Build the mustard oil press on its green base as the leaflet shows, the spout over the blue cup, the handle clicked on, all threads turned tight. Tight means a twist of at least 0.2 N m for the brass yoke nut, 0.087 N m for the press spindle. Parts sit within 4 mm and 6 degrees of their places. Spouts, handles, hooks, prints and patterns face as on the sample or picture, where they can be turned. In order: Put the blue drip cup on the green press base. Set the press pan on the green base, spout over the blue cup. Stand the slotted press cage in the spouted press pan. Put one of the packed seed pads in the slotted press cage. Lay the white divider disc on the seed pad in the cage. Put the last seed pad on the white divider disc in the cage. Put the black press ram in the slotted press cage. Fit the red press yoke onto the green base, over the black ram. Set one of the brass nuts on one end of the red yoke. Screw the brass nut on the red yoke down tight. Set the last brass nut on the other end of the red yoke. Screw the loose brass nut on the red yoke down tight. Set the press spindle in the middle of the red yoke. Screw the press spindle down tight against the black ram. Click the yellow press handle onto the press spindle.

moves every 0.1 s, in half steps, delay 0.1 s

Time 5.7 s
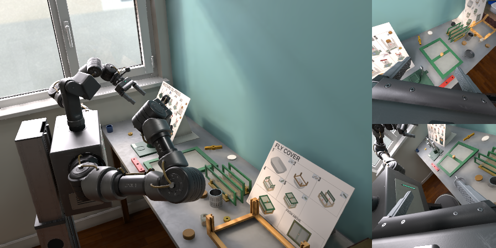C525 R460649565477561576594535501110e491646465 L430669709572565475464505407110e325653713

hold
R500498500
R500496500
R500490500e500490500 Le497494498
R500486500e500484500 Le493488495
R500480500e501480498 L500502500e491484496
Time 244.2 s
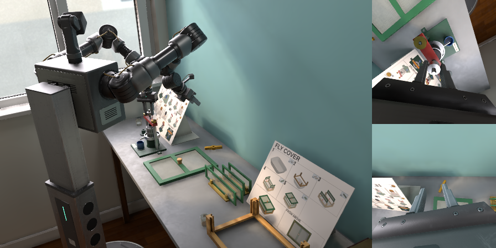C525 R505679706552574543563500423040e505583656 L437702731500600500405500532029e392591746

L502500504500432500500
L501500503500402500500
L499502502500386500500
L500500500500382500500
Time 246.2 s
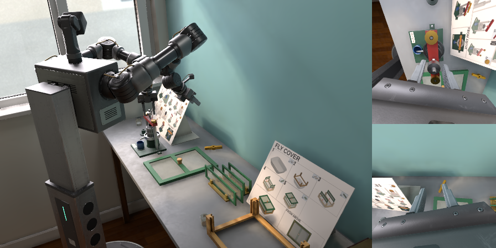C525 R505679705552574543563500423040e505583656 L437702731500600500594500533041e387608755

L500500500500382500500e500496500
L500500500498382499500
L500498500500382500500e501494498
L498500499499388502500e501496498
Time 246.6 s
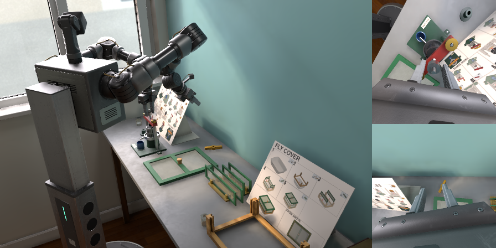C525 R505679705552574543563500423040e505583656 L437702731501600500541500591041e387609756

L500498500500426500500
hold
hold
hold
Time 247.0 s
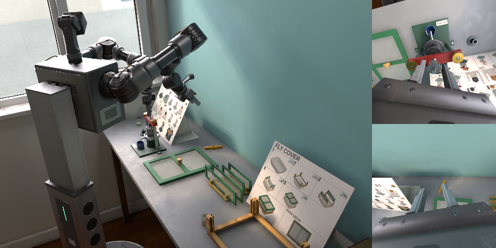C525 R505679705552574543563500423040e505583656 L437702731500600500499500600041e387608755

L500500500500514500483
L500500500500534500500
L500500500500568500500
L500500500500598500500e507476490
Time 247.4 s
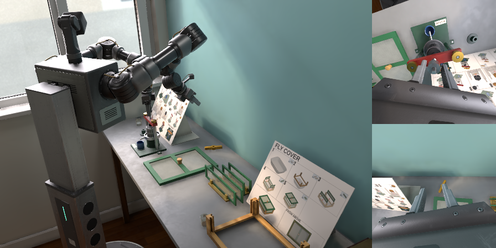C525 R505679705552574543563500423040e505583656 L437702731500600500514500599029e387607755

L500500500500614500500
L500500500500618500493
L500500500500618500504e505472489
L500500500501620498500
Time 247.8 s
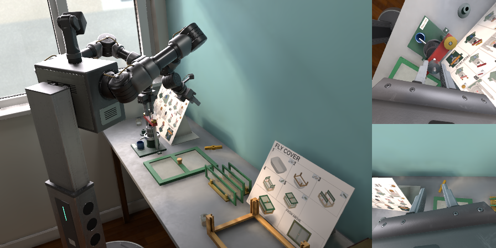C525 R505679705552574543563500423040e505583656 L437702731500600500580500560029e388602753

L500500500501618498500
L500500500501618498500e509470484
L502500501501618498500
L502500501501620498500
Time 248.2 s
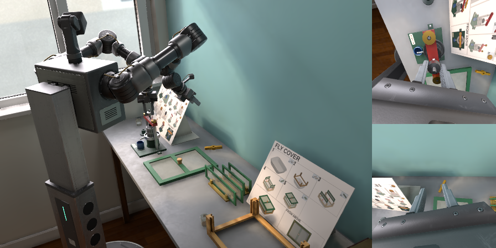C525 R505679706552574543563500423040e505583656 L437702731500600499598500483029e390596750

L502500501501618498500
L502500501501620498500e503488492
L502500501501618498500e496498502
L502500501499620497500
